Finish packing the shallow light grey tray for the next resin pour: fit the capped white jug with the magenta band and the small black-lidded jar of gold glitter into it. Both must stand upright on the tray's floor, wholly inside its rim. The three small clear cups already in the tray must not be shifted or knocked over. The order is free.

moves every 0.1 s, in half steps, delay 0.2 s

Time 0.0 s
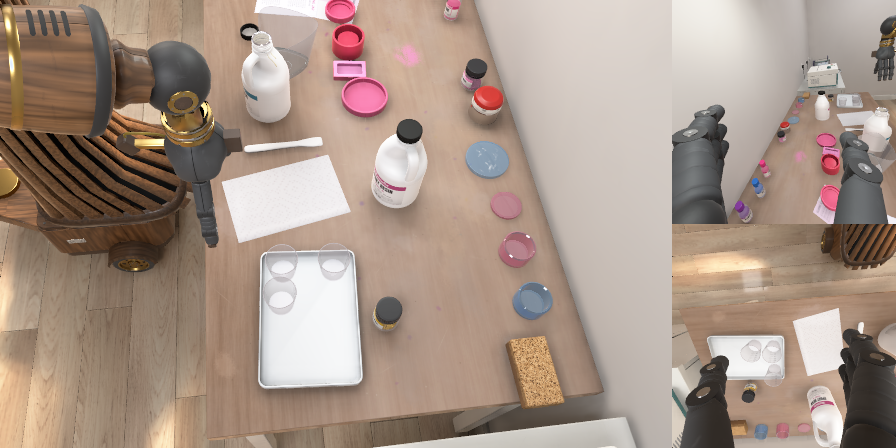C562 R460672354500600500489500599126t500425645i523574647m500574647r477574647e386576332 L521636545544512411412527460126t500576645i523426647m500426647r477426647e413629571

hold
R500504500e500504500 L500504500
R500514500e500516500 L500514500e500516500
R500528500e500530500 L500528500e500530500
R500542500e494554501 L500540500e500540500
R500552500e484586504 L500552500e499544498
R500552500e483588507 L500552500e499542498
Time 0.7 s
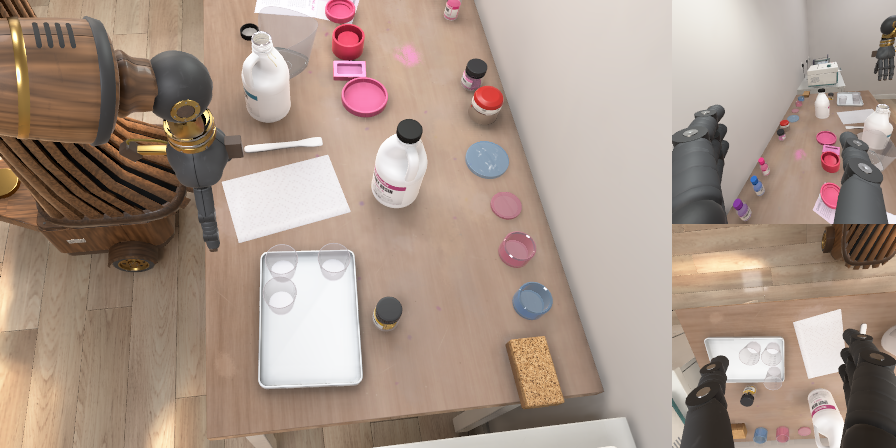C562 R460678354500600500489500599126t500425645i523574647m500574647r477574647e385584332 L521642545544512411412527460126t500576645i523426647m500426647r477426647e413635571

R500544500e493562504 L497544499e500540500
R500538500e500542500 L498538501e500540500
R498538501e502534499 L498538501e500542500
R498540501e502536499 L500538500e500542500
R500540500e502536499 L500538500e500542500
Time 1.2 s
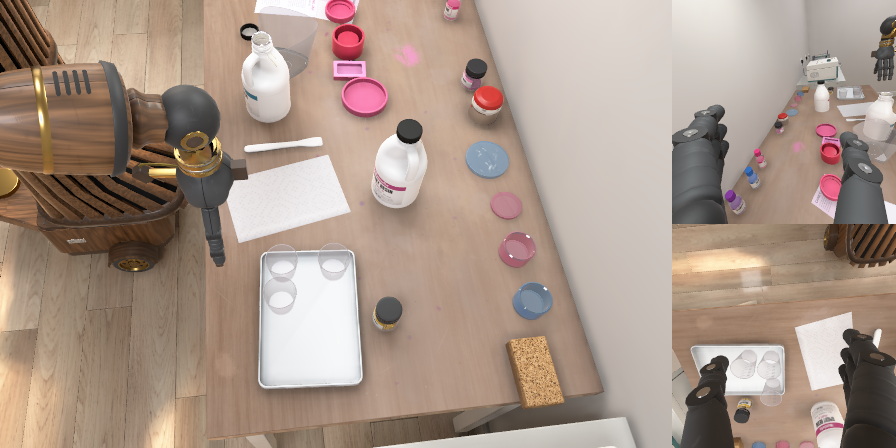C562 R460691354500600500489500599126t500425645i523574647m500574647r477574647e383601333 L521654545544512411412527460126t500576645i523426647m500426647r477426647e413647571

R500540500e502540499 L500540500e500542500
R500538500e502534499 L500538500e500542500
R500530500e515502494 L498530501e499540503
R500516500e519480494 L498516501e499528503
hold
